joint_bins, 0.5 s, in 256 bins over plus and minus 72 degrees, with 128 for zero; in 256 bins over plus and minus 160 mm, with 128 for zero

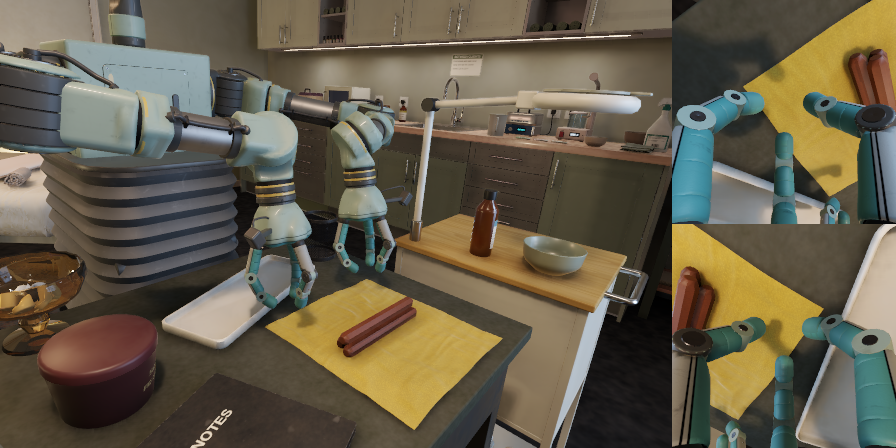R joints 89 11 -100 94 -133 95 58, 518 14 805, 21 0 -98, -98 1 -21, 37, tips 0 -27 146, 23 13 146, -23 13 146. L joints 80 44 -86 108 -141 101 34, 521 211 806, 21 0 -98, 98 0 21, 39, tips 0 27 147, 24 -14 147, -24 -13 146. Torso joints 273. Base. Camera 940 -355 1114, -63 71 -31, 73 68 5

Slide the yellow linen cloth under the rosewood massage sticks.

121 126 125 124 123 123 130 67 128 128 128 128 128 128 128 128 128 120 126 127 125 124 121 131 69 128 128 128 128 128 128 128 128 128 128 128 128 128
